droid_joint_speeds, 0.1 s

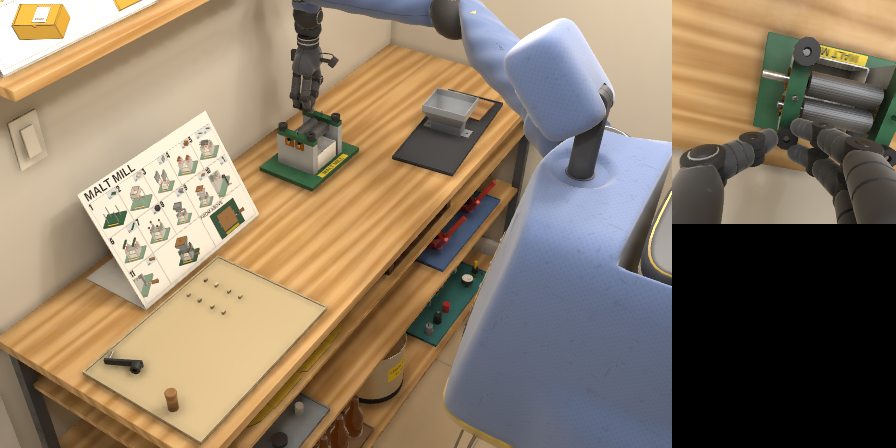R joints 101 41 -112 47 -84 16 -2, 951 -615 147, 1 0 -100, -12 99 0, 11, tips 0 -18 176, 15 16 178, -15 15 177. Torso joints 664. Base. Camera -146 1031 1297, 41 -67 -63, -85 -53 1

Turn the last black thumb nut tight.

[0.08, 0.02, -0.16, 0.12, 0.07, 0.08, 1.92, 1.00, 0.000, 0.000, 0.000, 0.000, 0.000, 0.000, 0.000, 0.000, 0.000, -0.012, 0.000, 0.000, 0.00]
